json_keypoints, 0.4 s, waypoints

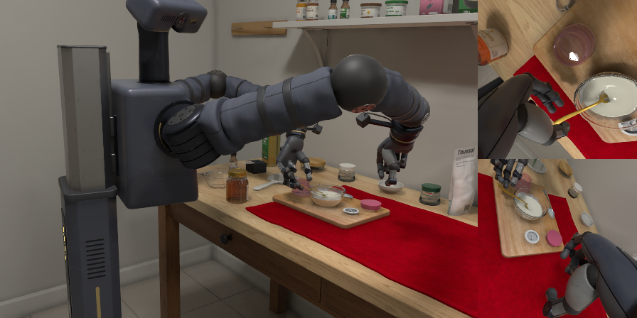R 573 -223 907, -1 0 -100, 47 88 0, 34, tips 16 13 110, 15 81 110, 6 44 74, -10 40 66, -22 39 60. L 491 16 853, -2 -82 -57, 41 -52 75, 23, tips 15 -27 124, 21 -67 125, 4 -63 120, -10 -40 66, -21 -39 60. Base. Camera -241 -1083 1230, 42 88 -23, 91 -43 2
{"right": {"points": [573.7, -223.3, 1027.0, 560.4, -247.3, 907.1, 585.7, -199.7, 906.9], "thumb": [15.5, 13.1, 110.2], "index": [15.4, 80.5, 110.5], "middle": [6.0, 43.6, 74.4], "ring": [-9.8, 40.0, 66.3], "little": [-21.5, 38.9, 59.6]}, "left": {"points": [493.4, 115.0, 920.6, 500.0, 4.8, 868.8, 482.2, 27.4, 836.6], "thumb": [15.0, -26.6, 124.5], "index": [21.0, -67.1, 125.4], "middle": [4.4, -62.6, 120.3], "ring": [-9.6, -40.3, 65.8], "little": [-20.9, -38.7, 59.9]}, "base": [0.0, 0.0, 0.000]}

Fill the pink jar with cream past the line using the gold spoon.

{"right": {"points": [573.3, -223.2, 1027.3, 560.2, -247.2, 907.4, 585.3, -199.8, 907.2], "thumb": [15.5, 13.0, 110.2], "index": [15.2, 80.6, 110.3], "middle": [6.0, 43.9, 74.7], "ring": [-10.3, 40.4, 66.1], "little": [-21.3, 38.9, 59.7]}, "left": {"points": [473.9, 131.0, 887.6, 495.6, 12.6, 867.1, 480.9, 25.7, 826.2], "thumb": [15.0, -26.8, 124.5], "index": [20.9, -67.0, 125.5], "middle": [4.4, -66.7, 125.1], "ring": [-9.6, -40.5, 65.2], "little": [-20.7, -38.6, 59.9]}}
